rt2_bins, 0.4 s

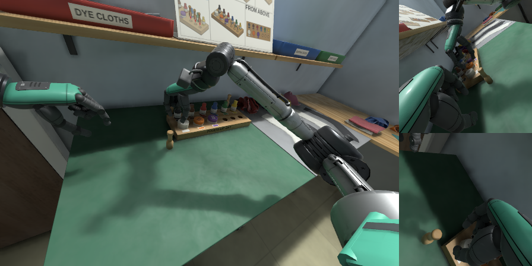R 599 -179 859, 3 -4 -100, 86 52 0, 22, tips 15 20 124, 16 71 125, 6 44 74, -10 40 65, -22 39 59. L 580 35 867, 5 -43 -90, -11 89 -43, 21, tips 15 -22 124, 15 -71 125, 6 -44 75, -10 -40 66, -22 -39 59. Base. Head -28 20. Camera 247 -44 1105, 64 -44 -63, -44 -88 17

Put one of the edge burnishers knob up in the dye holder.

0 114 142 119 128 128 128 191 128 128 128 128 128 128 128 128 128 128 128 128 128 128 128 128 128 128 128 128 128 200 128 128 128 128 128 128 128 128 128 128 128 128 128 128 128 128 128 128 128 128
